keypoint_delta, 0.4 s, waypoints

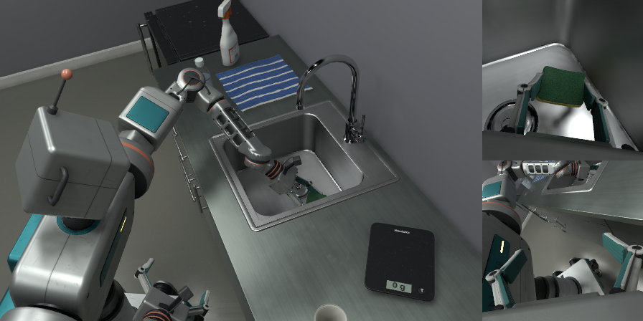R -255 957 595, 6 48 87, 81 49 -32, 144. L 126 1217 1023, 69 69 -22, -31 0 -95, 78. Camera 1994, -7 69 72, 99 11 0

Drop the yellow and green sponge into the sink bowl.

R500500500497498501504503499 L500502500501500505499500496
